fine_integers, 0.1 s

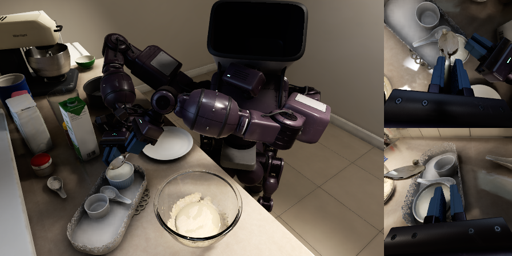R 695 -426 73, 97 5 -24, 1 -99 -17, 11. L 708 -328 158, 35 -52 -78, -83 -56 0, 14. Camera 1263 -44 680, -78 -15 -60, -19 98 -1
69535,-42567,7290,-23644,1475,-18502,1103,70804,-32802,15773,23864,-12696,8321,1428

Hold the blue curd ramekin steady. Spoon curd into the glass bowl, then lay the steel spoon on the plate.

69509,-42646,6922,-23717,1459,-18426,1030,69937,-34185,14764,24329,-13751,6683,6
